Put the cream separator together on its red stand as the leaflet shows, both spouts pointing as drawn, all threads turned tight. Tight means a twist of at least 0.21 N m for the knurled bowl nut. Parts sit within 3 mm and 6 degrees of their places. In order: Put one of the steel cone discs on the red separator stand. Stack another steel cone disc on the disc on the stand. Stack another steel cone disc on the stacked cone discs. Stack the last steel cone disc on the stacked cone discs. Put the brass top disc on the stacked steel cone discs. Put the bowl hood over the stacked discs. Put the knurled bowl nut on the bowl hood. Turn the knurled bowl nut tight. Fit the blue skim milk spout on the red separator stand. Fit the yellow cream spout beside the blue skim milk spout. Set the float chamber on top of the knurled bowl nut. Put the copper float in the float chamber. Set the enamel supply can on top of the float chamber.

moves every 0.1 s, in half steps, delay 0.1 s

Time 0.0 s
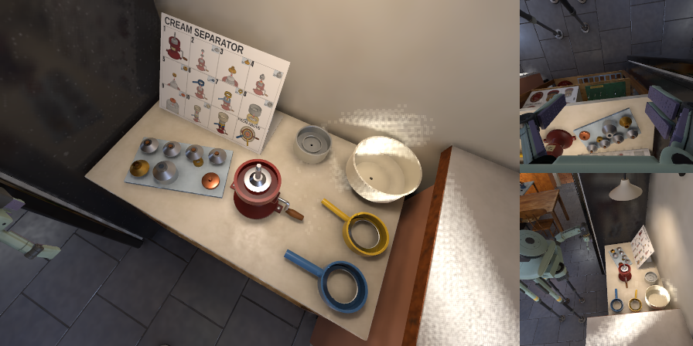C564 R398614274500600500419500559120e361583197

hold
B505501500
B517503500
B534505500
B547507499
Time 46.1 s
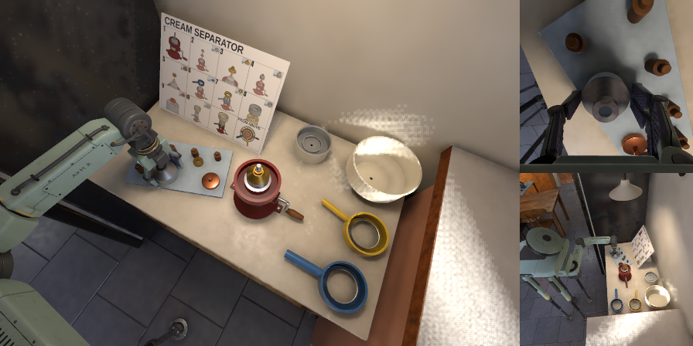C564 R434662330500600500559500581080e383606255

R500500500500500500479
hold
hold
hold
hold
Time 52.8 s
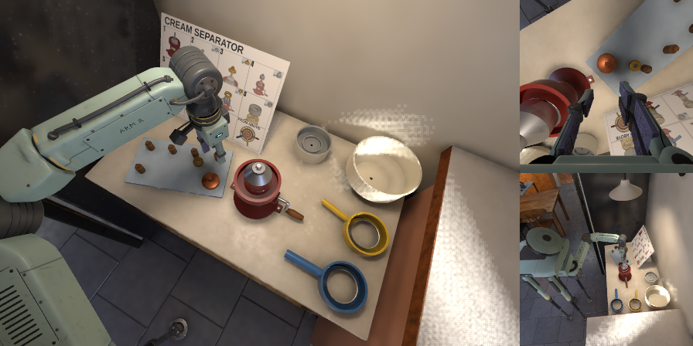C564 R476632330500600500438500579042e407583272

R452538529500422500500e487502491
R454542529500422500500e488506493
R457546528502424501500e489508495
R459556525502424501500e490512497
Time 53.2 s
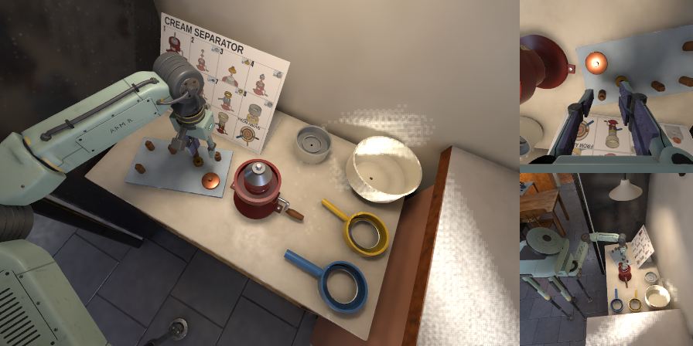C564 R465641337501600499404501527042e404584270

R465566521500426500500e490518500
R478562513500440500500e492518501
R488550506502456501500e494514501
R496528502502476501500
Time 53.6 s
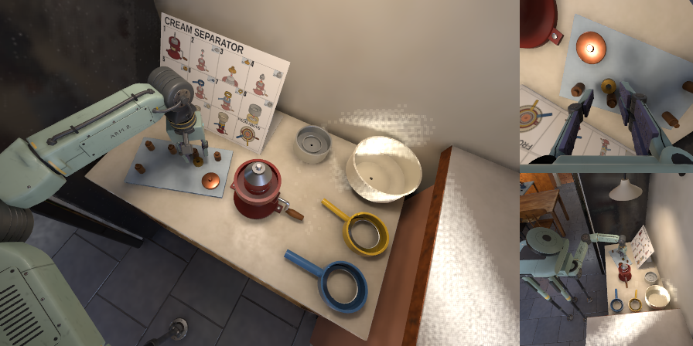C564 R458653341500600499402500478042e402587270

hold
hold
hold
R500516500
R498532499
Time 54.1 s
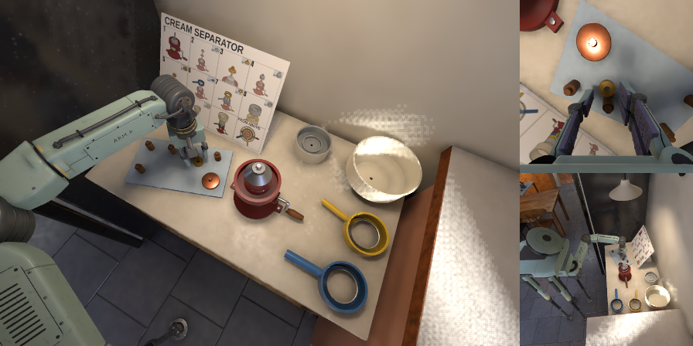C564 R457657341500600500405500468042e402588270

R498538499
R500530500
R500518500
hold
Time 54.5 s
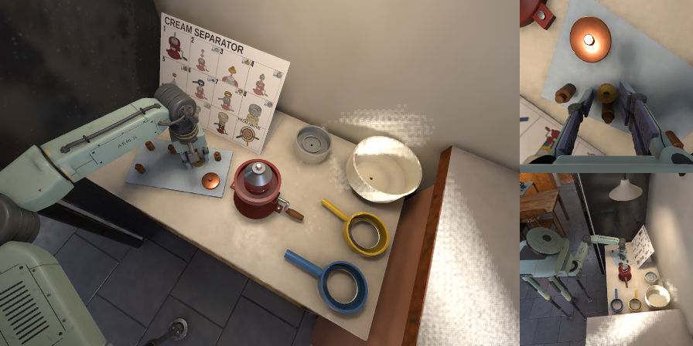C564 R457663341500600500405500468042e401591271

hold
hold
R500500500500500500460
R500500500500500500460
R500500500500500500460
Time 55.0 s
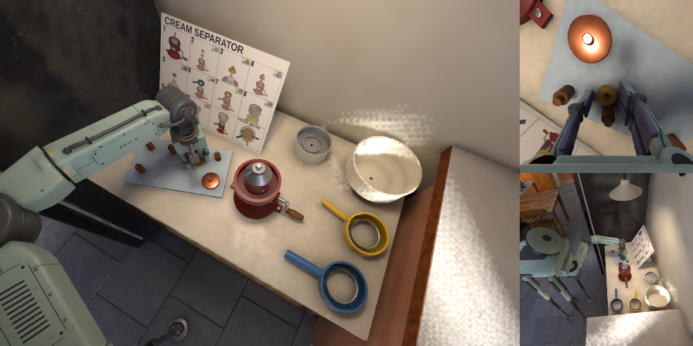C564 R457664341500600500405500468042e401592271

hold
hold
hold
hold
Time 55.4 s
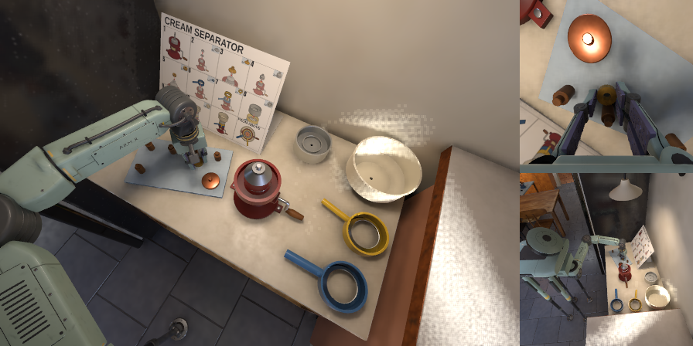C564 R457664341500600500405500468030e401592271

hold
hold
hold
R501476498500494500500e502480494
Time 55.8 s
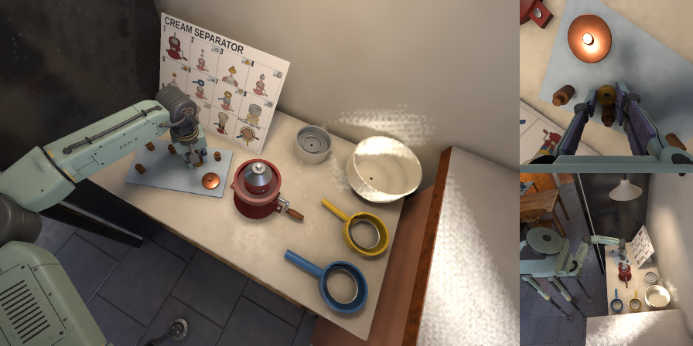C564 R457664341500600500405500468029e401592271

R504448498500486500500e506466492
R512420494500476500500e506472495
R522408487498464499500e504482495
R534404480500456500500e507488500
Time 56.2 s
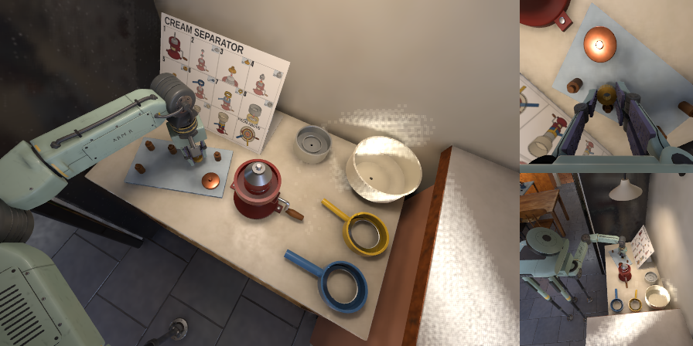C564 R458655341500600500409500459029e402587270

R544404473500452500500e514476501
R554414467500450500500e523466502
R562420463498448499500e527472507
R567426460498448499500e530472510
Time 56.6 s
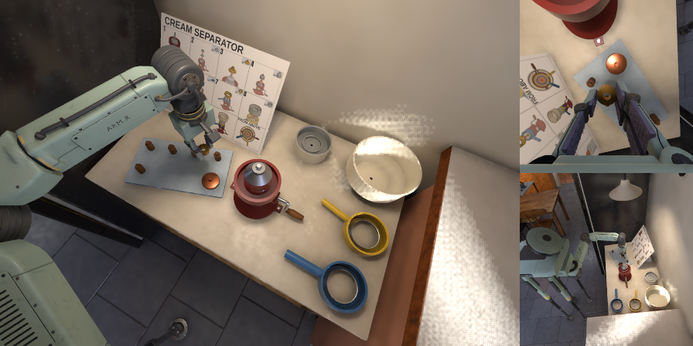C564 R466636336500600501427501431029e404582270

R571430458500446500500e532480514
R572436456500446500500e537478514
R575440456498448499500
R577442455498450499500e546470511
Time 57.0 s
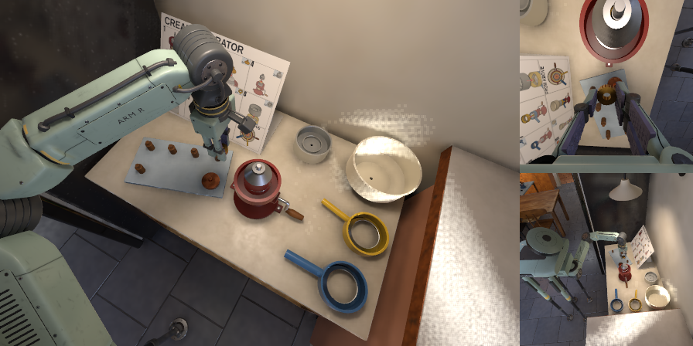C564 R482620326500600501462501407029e411577272

R579446453500452500500e548478515
R575462456500458500500
R568478458500464500500
R550502469498474499500
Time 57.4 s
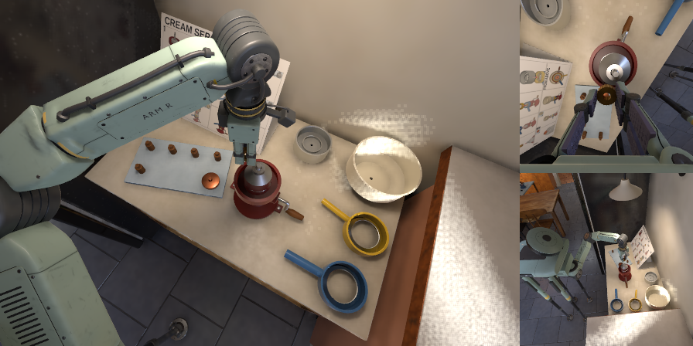C564 R498610317500600501493501400029e420572274

R530518482498482499500
R511518495
hold
hold
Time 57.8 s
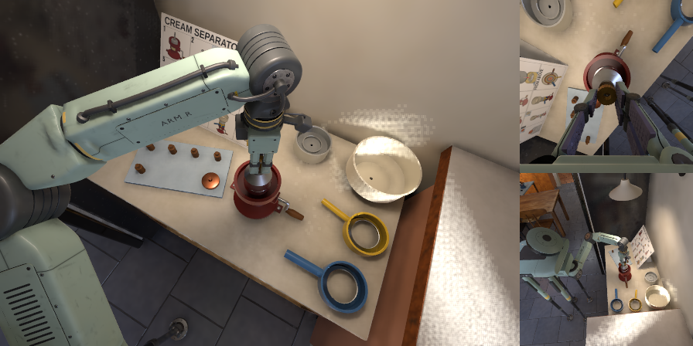C564 R504612313500600500504500400029e424570275

hold
R498508499
R500516497
R500520500
R500518500
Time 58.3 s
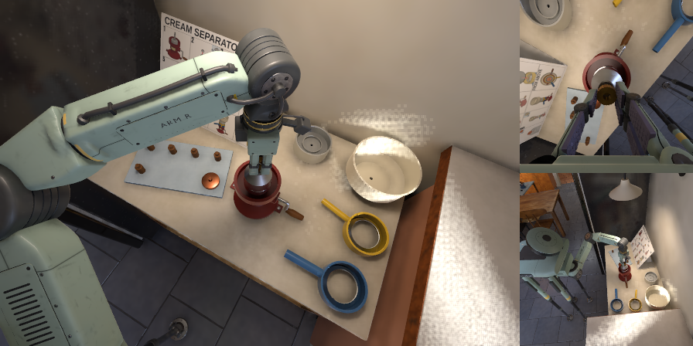C564 R504613313500600500504500400029e423571276

R500512500
hold
hold
R500504500500542500500e496512505
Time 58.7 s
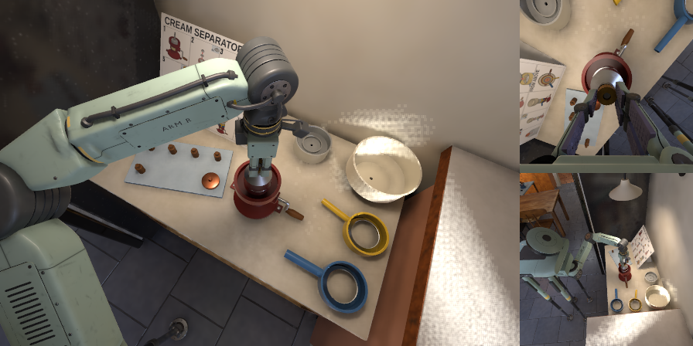C564 R503616313500600500504500400029e423572276

R501504498500586500500
R501504498500608500500e499536519
R501504498500610500500
R501502498500612500500
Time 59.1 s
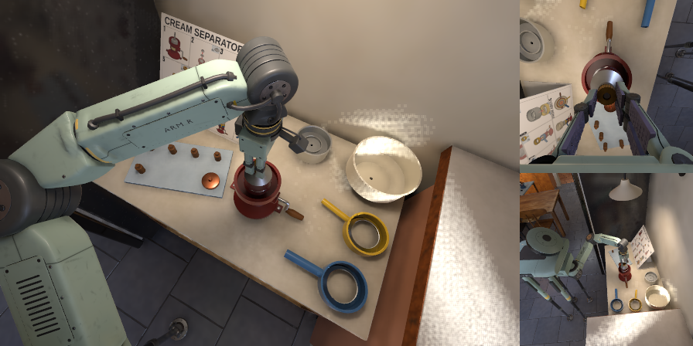C564 R504616313500600500449500414029e423577278

R501502498500610500500e503536517
R501502498500612500500
R501502498500612500500e496510502
R500502497500612500500e497504500
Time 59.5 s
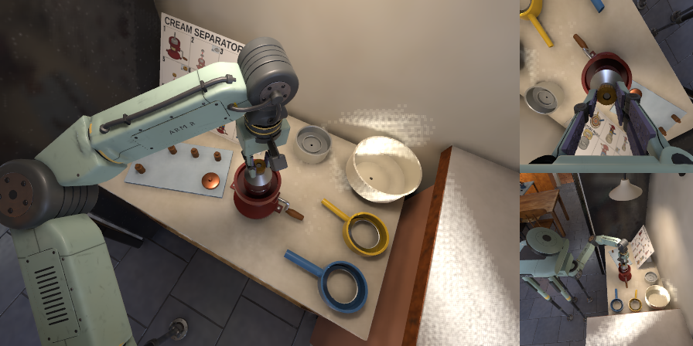C564 R504616313500600500403500474029e424584282

R500502497500610500500e497496498
R500502497498612499500e498500499
R500502497498612499500e499504502
R498502499500612500500e498500499
